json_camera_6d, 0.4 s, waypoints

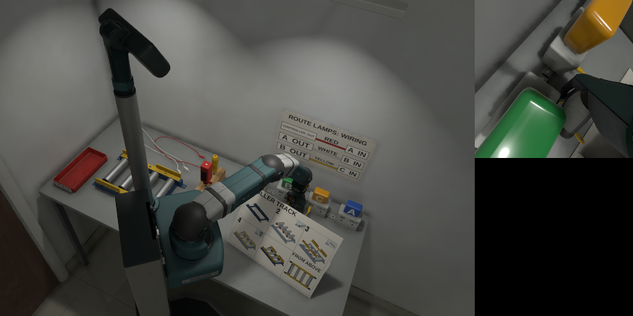R 241 211 1787, -58 29 76, 62 76 19, 0, tips 14 36 106, 19 56 109, 7 45 63. Base. Camera 1473, 7 -67 -73
{"arm": {"position": [0.241, 0.211, 1.787], "rotation": [0.524, -0.585, 0.619, 0.623, 0.759, 0.188], "gripper": 0.000, "thumb": [0.014, 0.036, 0.106], "index": [0.019, 0.056, 0.109], "middle": [0.007, 0.045, 0.063]}, "base": [0.000, 0.000, 0.000]}

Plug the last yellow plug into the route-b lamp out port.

{"arm": {"position": [0.239, 0.213, 1.785], "rotation": [0.522, -0.584, 0.623, 0.623, 0.759, 0.190], "gripper": 0.000, "thumb": [0.018, 0.047, 0.099], "index": [0.022, 0.043, 0.100], "middle": [0.007, 0.045, 0.062]}, "base": [0.000, 0.000, 0.000]}
